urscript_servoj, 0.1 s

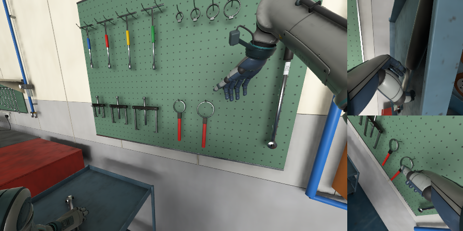R joints 156 8 31 22 13 -125 48, 527 -208 1427, 0 0 -100, 100 0 0, 0, tips 64 96 80, 23 89 110, 4 92 116, -14 87 111, -33 77 96. L joints 126 20 -29 95 -72 51 -30, 591 480 818, 49 47 -73, -71 70 -4, 50, tips 15 -15 122, 21 -80 123, 4 -80 123, -13 -81 119, -28 -82 106. Torso joints 750. Camera 143 -1 1460, 98 -1 -21, -1 -100 0
servoj([2.7192, 0.1314, 0.5436, 0.3819, 0.2197, -2.1740, 0.8305]) # right
rq_move(255) # right
set_thumb([0.064, 0.096, 0.080]) # right
set_index([0.023, 0.089, 0.110]) # right
set_middle([0.004, 0.092, 0.116]) # right
set_ring([-0.014, 0.087, 0.111]) # right
set_little([-0.033, 0.077, 0.096]) # right
servoj([2.2031, 0.3491, -0.5007, 1.6661, -1.2539, 0.8958, -0.5237]) # left
rq_move(119) # left
set_thumb([0.015, -0.015, 0.122]) # left
set_index([0.021, -0.080, 0.123]) # left
set_middle([0.004, -0.080, 0.123]) # left
set_ring([-0.013, -0.081, 0.119]) # left
set_little([-0.028, -0.082, 0.106]) # left
set_torso([0.750])

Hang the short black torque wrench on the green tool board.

servoj([2.7178, 0.1307, 0.5439, 0.3797, 0.2202, -2.1750, 0.8306]) # right
set_little([-0.033, 0.076, 0.096]) # right
servoj([2.1881, 0.3536, -0.4945, 1.6585, -1.2454, 0.8996, -0.5342]) # left
set_thumb([0.015, -0.016, 0.122]) # left
set_middle([0.004, -0.079, 0.122]) # left
set_little([-0.028, -0.081, 0.107]) # left
